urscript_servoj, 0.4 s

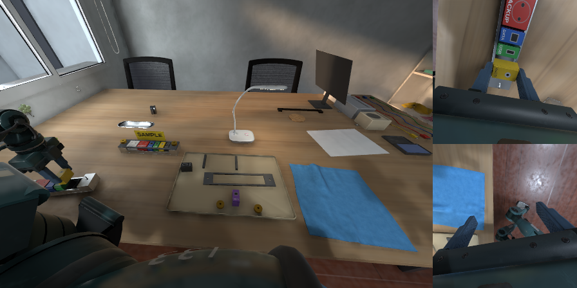R joints 132 86 -112 116 -78 107 -94, 340 -402 976, 0 1 -100, -81 -59 -1, 110. L joints 104 120 -101 94 -96 92 -84, 178 652 829, 0 -1 -100, 85 53 -1, 44. Torso joints 293. Base. Head 24 40. Camera 107 34 1230, 70 31 -64, 41 -91 0
servoj([2.3124, 1.4940, -1.9471, 2.0261, -1.3544, 1.8652, -1.6482]) # right
rq_move(0) # right
servoj([1.8121, 2.0975, -1.7599, 1.6410, -1.6803, 1.6048, -1.4585]) # left
rq_move(153) # left
set_torso([0.293])
set_base([0.000, 0.000, 0.0000])
set_head([0.4178, 0.6995])

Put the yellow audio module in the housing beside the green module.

servoj([1.8060, 2.0998, -1.8070, 1.6368, -1.6814, 1.5522, -1.4597]) # left
rq_move(176) # left
set_head([0.4149, 0.6996])
